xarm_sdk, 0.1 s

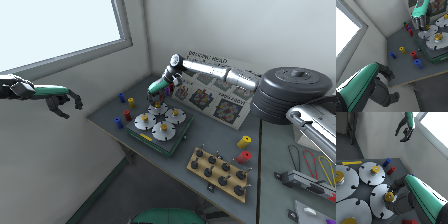R 589 62 94, 0 0 -100, -6 100 0, 19, tips 14 29 125, 23 64 125, 6 62 124, -10 43 56, -22 42 51. L 466 388 157, 0 0 -100, -96 26 0, 38, tips 15 -20 124, 24 -73 125, 6 -73 126, -10 -40 66, -21 -39 60. Base. Head 1 36. Camera 155 2 469, 71 1 -71, 2 -100 0
right.set_servo_cartesian([589.5, 62.5, 93.7, -179.8, -0.2, -176.6])
right.set_gripper_position(167)
right.move_thumb(14.4, 28.7, 124.8)
right.move_index(23.4, 63.6, 125.3)
right.move_middle(6.3, 61.6, 124.3)
right.move_ring(-10.4, 43.3, 55.7)
right.move_little(-21.8, 41.7, 51.2)
left.set_servo_cartesian([466.5, 388.3, 156.7, 179.9, -0.3, -105.4])
left.set_gripper_position(337)
left.move_thumb(14.9, -20.1, 124.2)
left.move_index(23.5, -73.0, 125.3)
left.move_middle(6.2, -73.3, 125.6)
left.move_ring(-9.5, -40.3, 65.8)
left.move_little(-21.5, -38.9, 59.9)
base.move(0.0, 0.0, 0.0)
head.move(1.0, 36.0)

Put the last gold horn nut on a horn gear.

right.set_servo_cartesian([589.8, 61.4, 92.5, -179.8, -0.2, -198.9])
right.set_gripper_position(33)
right.move_thumb(16.4, 44.6, 120.3)
right.move_index(23.0, 56.8, 123.4)
right.move_middle(6.3, 56.4, 122.5)
right.move_ring(-10.7, 43.0, 55.6)
right.move_little(-21.2, 41.3, 51.4)
left.set_servo_cartesian([466.8, 388.0, 156.7, 179.8, -0.3, -105.4])
left.set_gripper_position(339)
left.move_thumb(15.1, -20.0, 124.1)
left.move_middle(6.2, -73.5, 125.6)
left.move_little(-21.1, -39.2, 59.6)
head.move(1.1, 36.0)
